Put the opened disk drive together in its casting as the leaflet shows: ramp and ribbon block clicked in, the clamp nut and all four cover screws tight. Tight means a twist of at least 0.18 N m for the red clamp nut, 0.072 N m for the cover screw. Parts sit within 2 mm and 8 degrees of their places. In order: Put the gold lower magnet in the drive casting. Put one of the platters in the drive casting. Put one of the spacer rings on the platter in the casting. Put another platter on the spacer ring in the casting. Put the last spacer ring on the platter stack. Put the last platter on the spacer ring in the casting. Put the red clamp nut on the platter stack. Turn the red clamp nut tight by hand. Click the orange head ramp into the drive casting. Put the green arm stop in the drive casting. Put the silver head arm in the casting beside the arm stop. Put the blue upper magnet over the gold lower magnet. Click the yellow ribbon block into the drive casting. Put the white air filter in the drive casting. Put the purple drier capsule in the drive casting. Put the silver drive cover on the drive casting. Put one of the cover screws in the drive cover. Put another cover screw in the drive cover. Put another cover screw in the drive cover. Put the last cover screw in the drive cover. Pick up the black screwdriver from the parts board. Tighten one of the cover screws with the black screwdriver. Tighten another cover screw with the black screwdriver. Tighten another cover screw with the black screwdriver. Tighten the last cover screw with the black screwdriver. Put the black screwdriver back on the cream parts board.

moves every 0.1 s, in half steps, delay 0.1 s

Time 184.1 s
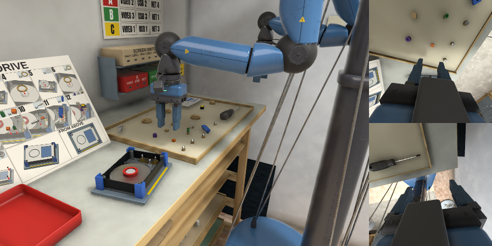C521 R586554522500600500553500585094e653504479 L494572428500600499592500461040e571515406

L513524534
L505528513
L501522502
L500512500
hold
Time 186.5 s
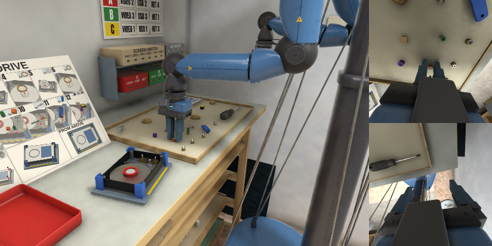C521 R586554522500600500553500585094e653504479 L497586435500600500587500451015e570515406

hold
hold
hold
L500490500
L499470498500498500500
L497450490500494500500
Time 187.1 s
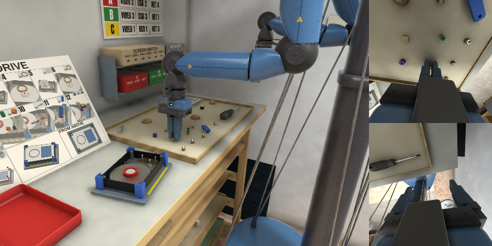C521 R586554522500600500553500585094e653504479 L497583435500600500587500451009e571515405

L495442478500484500500
L488460455500454500500
L481486429499424498500
L477502415499410498500
L475508412498408501500
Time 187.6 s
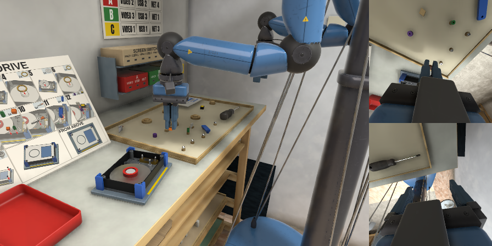C521 R586554522500600500553500585094e652504479 L494572423500600501600500492009e573515406

L474510410498408501500
L473508408497408499500
L475508407497408499500
L476510411498408501500
L477510417498414501500
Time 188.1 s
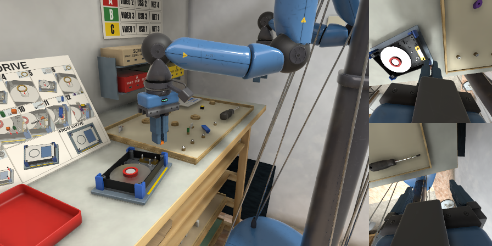C521 R586554522500600500553500584094e652504479 L488572398500600501571500571009e568515409

L478510428499426498500
L486514451499450498500
L493518474498474501500
L497522490
L499524498
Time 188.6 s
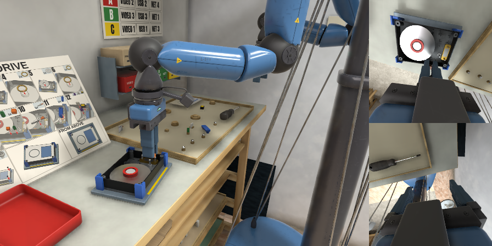C521 R586554522500600500553500584094e652504479 L484574384500600500529500596009e561515408

L500518500500500500500
hold
hold
hold
hold
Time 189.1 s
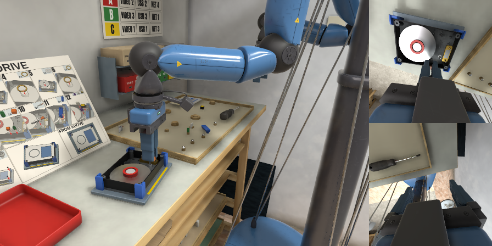C521 R586554522500600500553500585094e653504479 L484576384500600500529500596009e560515408

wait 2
L500512500
L500518500
L499520498
L499518498
hold
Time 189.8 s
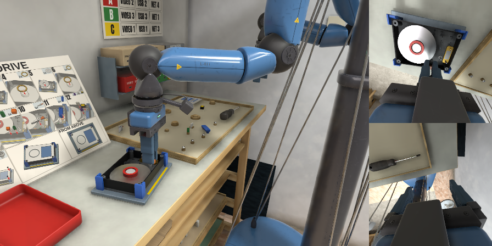C521 R586554522500600500553500585094e653504479 L484578384500600500529500596009e560515408

hold
hold
L500510500
L500514500
L500516500
L500516500
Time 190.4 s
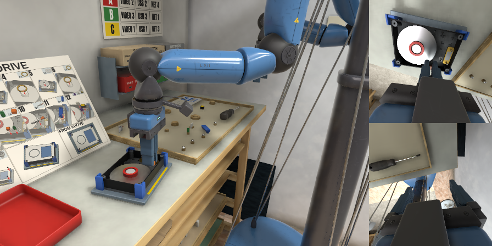C521 R586554522500600500553500585094e653504479 L484579384500600500529500596009e560515408

L500516500
L500516500
L500516500
L503516501
L503516501
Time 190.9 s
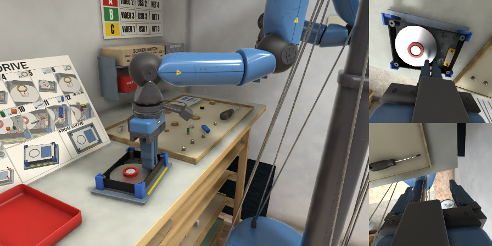C521 R586554522500600500553500585094e653504479 L484581384500600500529500596009e560515408

L500512500
L500508500500500500514
L500508500500500500504
hold
hold
hold
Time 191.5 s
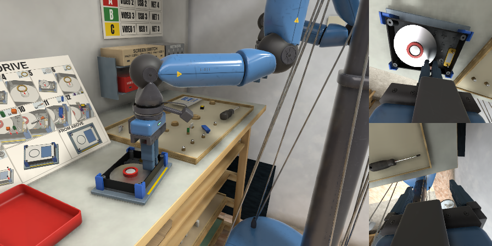C521 R586554522500600500553500584094e653504479 L484582384500600500529500596012e560515408

hold
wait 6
L500494500
L500482500502496499500
L504486500503476494500
L506496499506452486500
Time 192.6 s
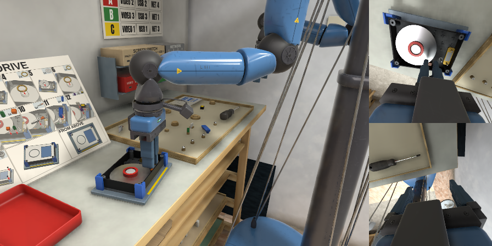C521 R586554522500600500553500585094e653504479 L484579384500600500528500596013e560515408

L509504500510436481500
L510506502511428478500
L512508501511426478500
L510506502511426478500
L511506503511426478500
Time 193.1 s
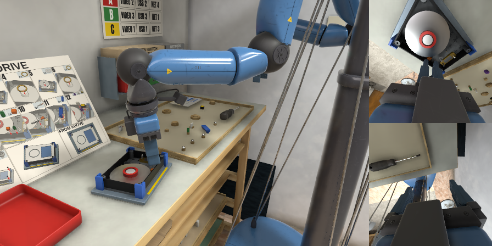C521 R586554522500600500553500585094e652504479 L486578384513598513469491595013e553515405

L508504503511426478500
L508506503513424477500
L505506502511426478500
L504508500509438482500
L503510501506452486500
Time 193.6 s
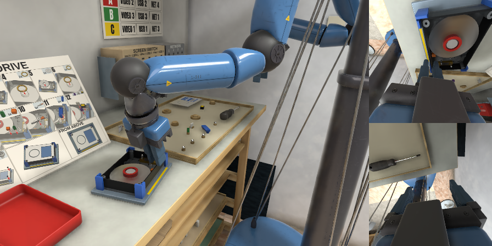C521 R586554522500600500553500585094e652504479 L489577385515592536413495550013e550514401

L503520501504474491500
L503528501
L501526502
L498520501
L500518500
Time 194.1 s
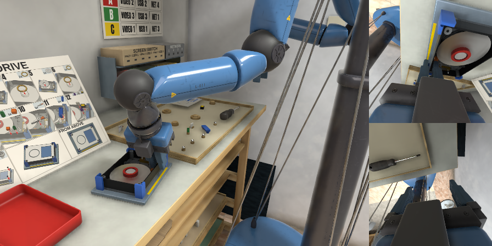C521 R586554522500600500553500585094e653504479 L489581385513590542404500529013e549514400

L499516498
hold
L500512500
L500502500
L500492500500498500500
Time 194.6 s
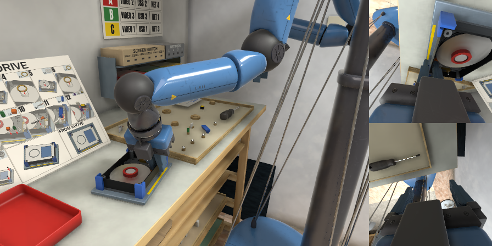C521 R586554522500600500553500584094e653504479 L489582385513590542404500529013e549514400

L500486500
L500486500500500500500
L500494500
hold
hold
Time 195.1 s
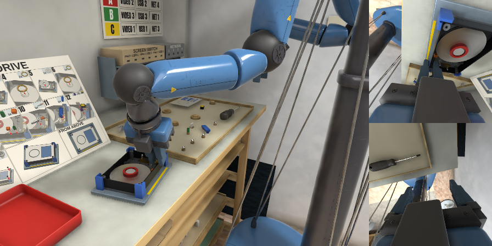C521 R586554522500600500553500585094e652504479 L489577385513590542404500528013e550514401

L500508500
hold
hold
L499506516497514504513
L496506536497530508526
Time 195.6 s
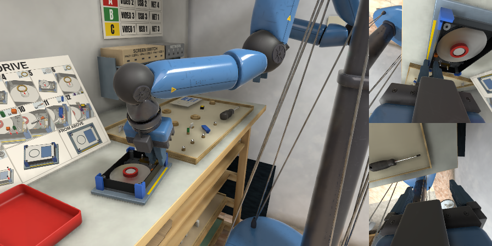C521 R586554522500600500553500585094e653504479 L489577385513590542405500530013e550514401

L494508557496548513500
L493506573494566519500
L496504583493574522500
L501504585495576521500
L507504584497576520500
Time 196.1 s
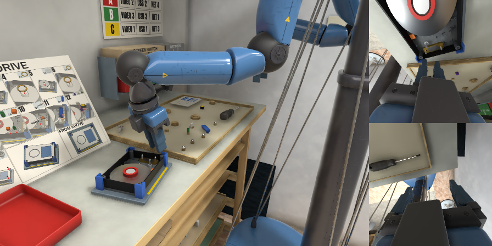C521 R586554522500600500553500584094e653504479 L487577404518595527436490576027e554515406

L513502581498576519500
L517502577498576519500
L520502578498576519500
L526500577499576516500
L529498573498576514500
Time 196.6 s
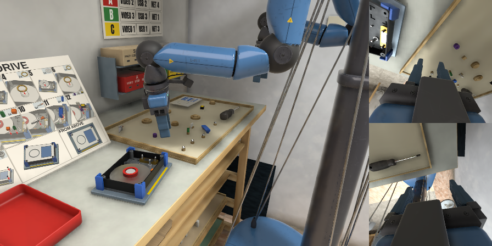C521 R586554522500600500553500585094e653504479 L492575426515598511506488599039e561515409

L534498570498576514500
L537498567501576515500
L540498565500578513500
L542498559500576513500
L539504550499566512500
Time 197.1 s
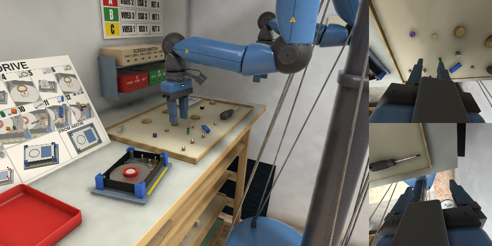C521 R586554522500600500553500584094e652504479 L501572445505600501573496569039e568515406

L529512539500550509500
L517522520502528504500
L505528506
L501524502
hold
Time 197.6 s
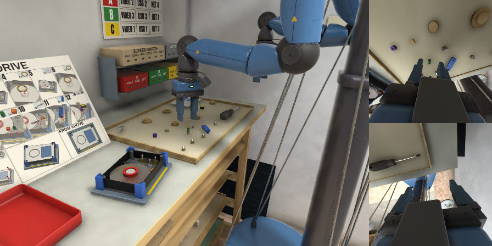C521 R586554522500600500553500585094e653504479 L507575452500600500591500542039e570515403

hold
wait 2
L502518495500500500480
L503528492
L502532495
L501530497
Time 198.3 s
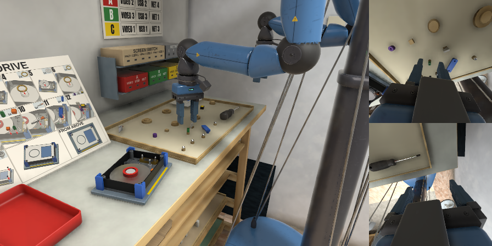C521 R586554522500600500553500585094e653504479 L507578451500600500590500543039e571515403

L499528498
L500524500
L500516500
L500510500
hold
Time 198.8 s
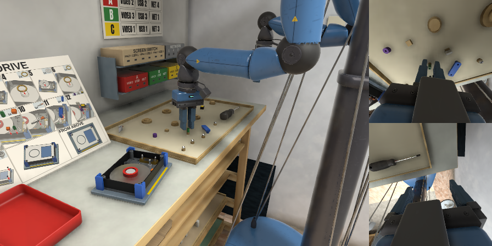C521 R586554522500600500553500585094e653504479 L507583451500600500590500543019e571515403

hold
L500508500498500501481
hold
hold
hold
hold
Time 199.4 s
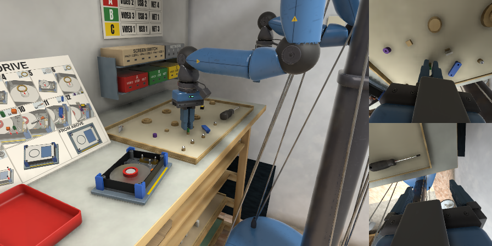C521 R586554522500600500553500585094e653504479 L507583451500600500590501543008e570515403

hold
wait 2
L500490500
L498472496500498500500
L493460479499492498500
L485458454499482498500
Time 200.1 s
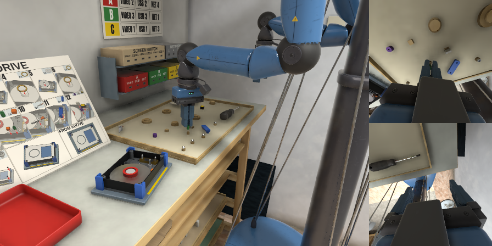C521 R586554522500600500553500585094e653504479 L507579450499600500590501543008e571515403

L471476418500468500500
L458498389500456500500
L454508375500452500500
L455510373498452501500
L453510374496450502500
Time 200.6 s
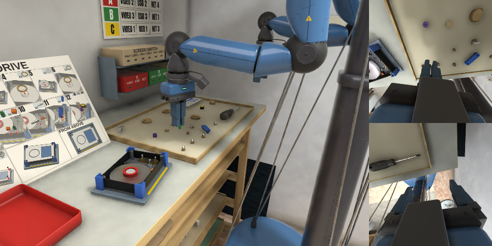C521 R586554522500600500553500585094e652504479 L499572427501600501572499569008e575515405

L454508375496450500500
L457508387497456499500
L463510402498462501500
L474512428498472501500
L482512453497482499500
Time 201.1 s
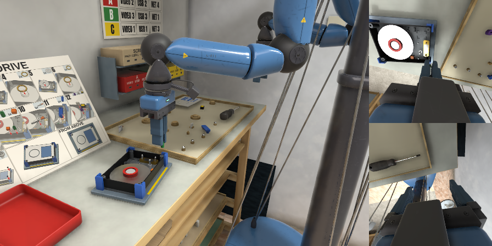C521 R586554522500600500553500584094e652504479 L488572396500600501537499593008e566515409

L492518475497490499500
L497522490
hold
L500510500
hold
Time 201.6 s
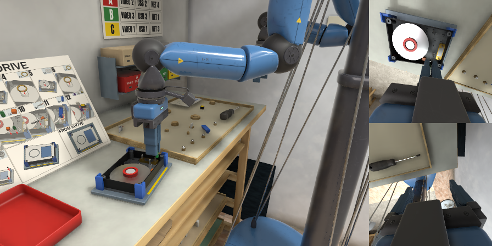C521 R586554522500600500553500585094e652504479 L485574389501600499529500596008e563516408

hold
hold
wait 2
L498518501
L499526503501500502500
L501530502
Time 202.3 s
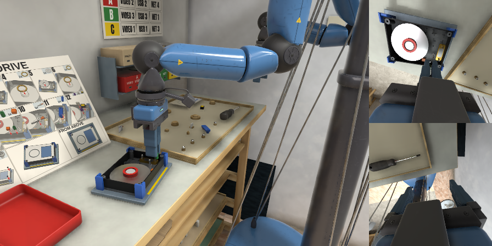C521 R586554522500600500553500585094e653504479 L485576389500600500529500596008e562516408

L500528500
L500518500
L500510500
L500508500
hold
hold
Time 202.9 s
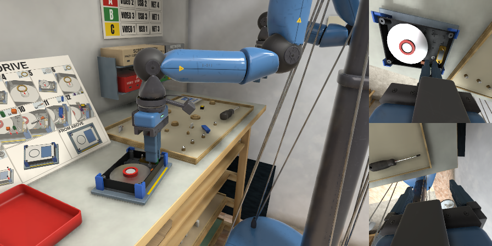C521 R586554522500600500553500585094e653504479 L485579389500600500529500596008e563516408

L500508500
L500512500
L500514500
L500512500
L500510500
hold
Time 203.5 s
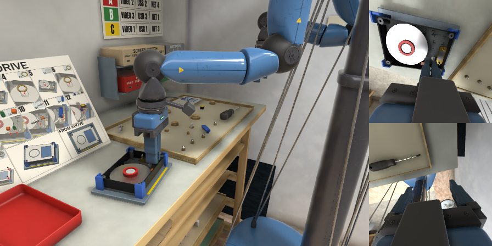C521 R586554522500600500553500585094e653504479 L485580389500600500529500596008e563516408

L500508500500500500514
L500508500500500500505
hold
hold
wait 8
L500492500
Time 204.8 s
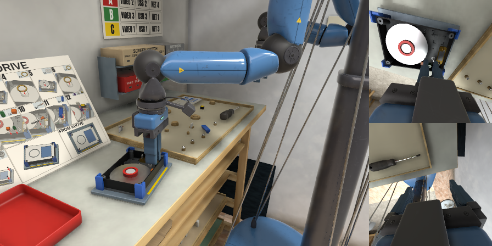C521 R586554522500600500553500585094e653504479 L485580389500600500529500596013e563516408

L498474505500502500506
L484468531500516500500
L468472559500530500515
L451486588500544500500
L442502609502556499510
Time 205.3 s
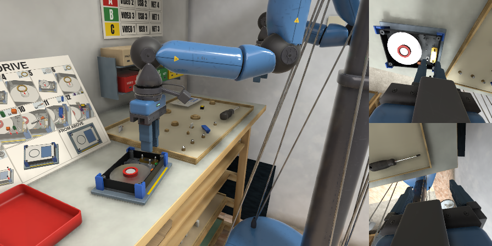C521 R586554522500600500553500584094e653504479 L482573396499600500540501592028e561515408

L435508619502560499500
L435508619500560500506
L435508619500560500500
L436508616502560499500
L437506614503560501500
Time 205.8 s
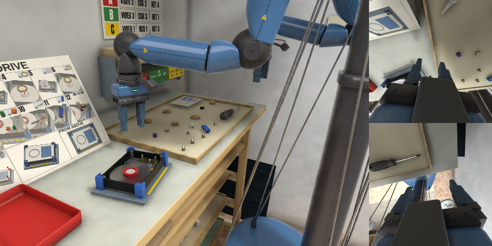C521 R586554522500600500553500585094e653504479 L464572427500600499582500557044e543513412

L441506609503556501500
L452510590502546499500
L463514568500536500500
L477522539501520502500
L491526514
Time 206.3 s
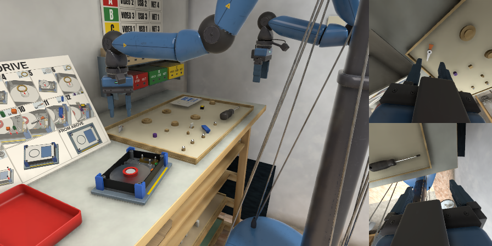C521 R586554522500600500553500585094e653504479 L450573453501600499599499514044e523505424

L500520500
L502512499
hold
hold
L500508500500502500500
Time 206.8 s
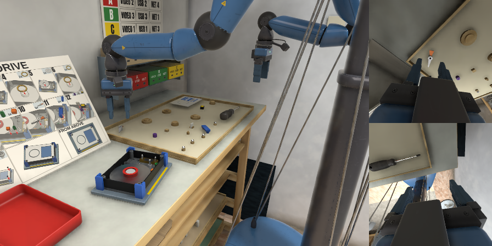C521 R586554522500600500553500584094e653504479 L449575455500600500599500511044e522504425

hold
hold
L500518496500500500481
L499530494500502500480
L499534494500504500500
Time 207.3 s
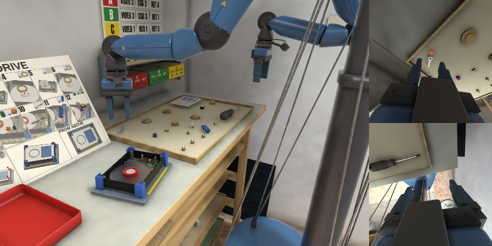C521 R586554522500600500553500584094e653504479 L449576454500600500599500510044e522504425

L500532496500504500500
L499530498
L500526500
L500522500
L500520500
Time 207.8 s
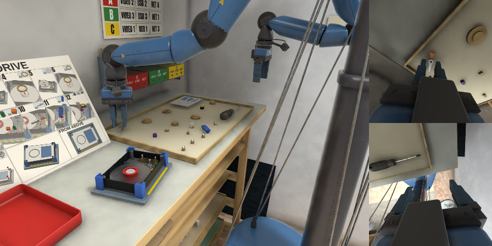C521 R586554522500600500553500585094e653504479 L449583453500600500600500508024e520503425

L500516500
hold
hold
hold
L502508499500500500483
hold
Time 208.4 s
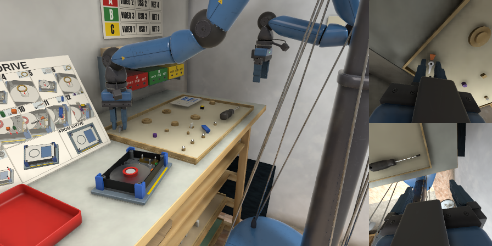C521 R586554522500600500553500585094e653504479 L449585454500600500600500508024e519503426

hold
hold
hold
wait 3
L500492500
L499474498
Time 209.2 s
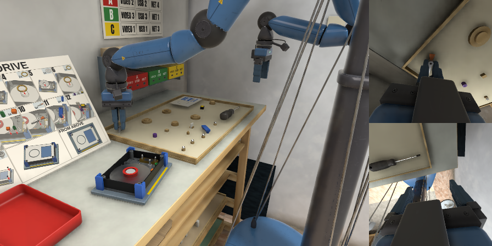C521 R586554522500600500553500585094e653504479 L449585453500600500600500508013e519503426

L506454490
L516444474500498500500
L533464438500494500500
L548490405500490500500
L559506388500486500500
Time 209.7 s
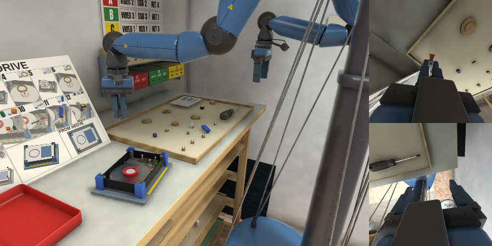C521 R586554522500600500553500584094e652504479 L452572447499600500599501510013e528508421

L561508383499486498500
L561510383499488498500
L561510383499488498500
L562510385499488498500
L559510388497488499500
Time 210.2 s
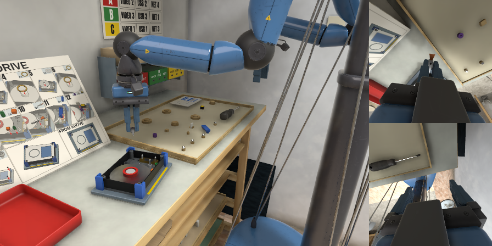C521 R586554522500600500553500584094e652504479 L469572416500600501598500522013e549514410

L554510400497488499500
L545510416498490501500
L530512440498494501500
L519516463499496498500
L509520482
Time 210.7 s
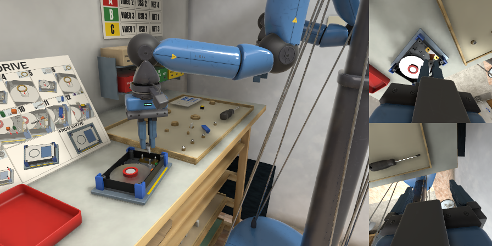C521 R586554522500600500553500584094e652504479 L482572392499600501595501531013e560515408

L503522494
L501518497
hold
hold
hold
